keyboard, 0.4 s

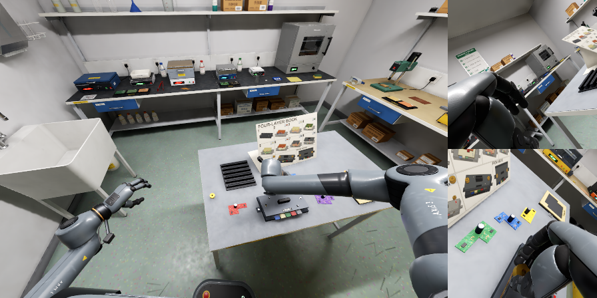R 277 658 406, -1 100 1, 96 1 27, 16, tips 17 30 123, 25 61 124, 6 65 124, -14 42 56. L -342 581 323, 30 77 57, -35 64 -68, 46, tips 17 -15 123, 26 -78 125, 6 -78 125, -13 -40 67. Base. Head 3 45. Camera 752, 0 70 71, 100 0 0

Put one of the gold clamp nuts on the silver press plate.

R> d93 f4 s30 e23 x15
